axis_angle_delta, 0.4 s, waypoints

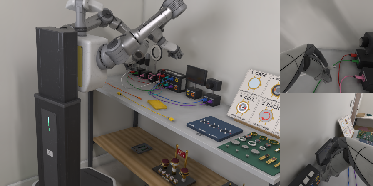R 647 -279 255, 58 0 -81, -1 -100 0, 17, tips 16 27 123, 17 74 124, 7 47 80, -11 43 72. L 673 89 95, 48 10 -87, 20 -98 -1, 0, tips 18 -40 122, 20 -60 123, 7 -49 68, -11 -46 60. Base. Camera -1114 -1174 655, 79 52 -32, 57 -82 6

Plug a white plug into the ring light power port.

right position: 0.0 0.0 0.0; gripper: 1.7; thumb: 0.0 0.0 0.0; index: 0.1 0.0 0.0; middle: 0.0 0.0 0.0; ring: 0.0 0.0 0.0
left position: 1.6 -4.6 -0.1; rotation: -0.01 0.08 -1.00 15.2; gripper: 0.0; thumb: 0.3 -1.9 -0.9; index: 0.2 1.6 -0.9; middle: 0.0 0.0 -0.1; ring: 0.0 0.0 0.0
base: 0.0 0.0 0.0
